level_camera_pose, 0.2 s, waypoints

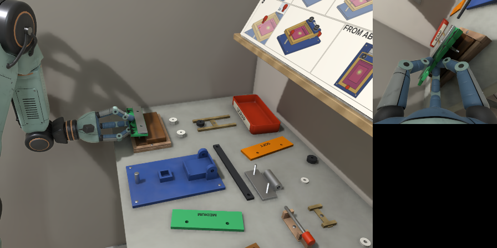R -166 472 763, 96 1 27, 0 100 -1, 4, tips 0 -12 145, 6 7 143, -7 7 143. Base. Camera 523, 0 53 85, 100 0 0
R458618441596501527500600499004t500500500i500500500m500500500 B500500500

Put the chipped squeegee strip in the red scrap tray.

R461618441595514527487599496001t500514492i488488490m512490491
